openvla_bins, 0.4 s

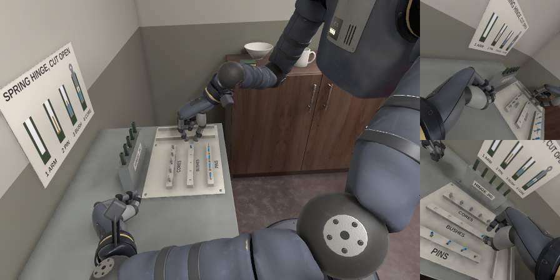R -57 -7 786, -5 82 58, -100 -2 -7, 4, tips 15 33 125, 16 60 125, 6 44 74, -10 40 66, -22 39 59. L -170 127 577, 32 -24 91, 94 17 -29, 0, tips 14 -39 123, 22 -48 125, 4 -49 125, -12 -51 122, -28 -53 110. Base. Camera 499, -3 -81 -58

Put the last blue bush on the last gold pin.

125 129 130 128 128 128 11 128 128 128 128 128 128 128 128 128 128 128 128 128 128 128 128 128 128 128 128 128 0 128 128 128 128 128 128 128 128 128 128 128 128 128 128 128 128 128 128
